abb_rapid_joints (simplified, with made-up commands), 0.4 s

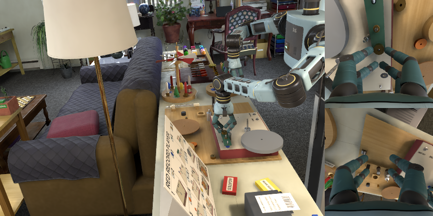R joints 62 64 -73 135 -105 92 138, 341 -199 182, 0 0 -100, -35 94 0, 45, tips 18 -30 131, 19 31 131, -19 30 131, -19 -31 131. L joints 61 42 -80 101 -112 84 52, 450 156 97, -1 -1 -100, 99 -11 0, 22, tips 18 19 130, 19 -19 131, -19 -8 127, -19 8 127. Torso joints 754. Base. Camera 638 1358 772, 6 -91 -42, -100 -2 -10
T_ROB_R: MoveAbsJ [61.7,64.1,-73.4,134.5,-105.1,92.0,138.0], v10, fine, tool0;
T_ROB_R: g_MoveTo 44.8;
T_ROB_R: Set_thumb [18.5,-30.3,131.3];
T_ROB_R: Set_index [18.6,30.6,131.4];
T_ROB_R: Set_middle [-18.6,30.2,131.0];
T_ROB_R: Set_ring [-18.6,-30.7,130.9];
T_ROB_L: MoveAbsJ [61.4,42.2,-80.5,100.9,-112.1,83.9,51.8], v10, fine, tool0;
T_ROB_L: g_MoveTo 22.0;
T_ROB_L: Set_thumb [18.4,19.0,130.3];
T_ROB_L: Set_index [18.6,-19.2,130.7];
T_ROB_L: Set_middle [-18.6,-7.9,127.1];
T_ROB_L: Set_ring [-18.6,8.5,127.3];
Set_torso [753.6];
Set_base [0.0,0.0,0.0];

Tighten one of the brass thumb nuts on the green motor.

T_ROB_R: MoveAbsJ [61.7,64.1,-73.4,134.6,-105.0,92.1,138.1], v10, fine, tool0;
T_ROB_R: g_MoveTo 44.7;
T_ROB_R: Set_thumb [18.5,-29.9,131.3];
T_ROB_R: Set_index [18.6,30.2,131.3];
T_ROB_R: Set_middle [-18.6,30.2,131.2];
T_ROB_R: Set_ring [-18.6,-30.3,131.3];
T_ROB_L: MoveAbsJ [57.8,40.8,-74.4,97.3,-114.5,86.4,107.5], v80, fine, tool0;
T_ROB_L: g_MoveTo 26.7;
T_ROB_L: Set_thumb [18.4,20.7,130.3];
T_ROB_L: Set_index [18.6,-20.8,130.5];
T_ROB_L: Set_middle [-18.6,-18.0,129.6];
T_ROB_L: Set_ring [-18.6,18.4,129.9];
